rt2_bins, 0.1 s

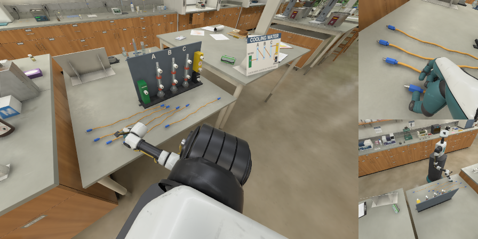R 517 -289 18, 23 37 -90, 85 -53 0, 15, tips 17 26 107, 17 68 108, 7 44 74, -10 40 65, -22 40 58. Base. Head -64 49. Camera 36 -74 709, 27 -59 -76, -90 -44 2

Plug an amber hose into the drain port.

0 127 126 133 128 128 131 217 128 128 128 128 128 128 128 128 128 128 128 128 128 128 128 128 128 128 128 128
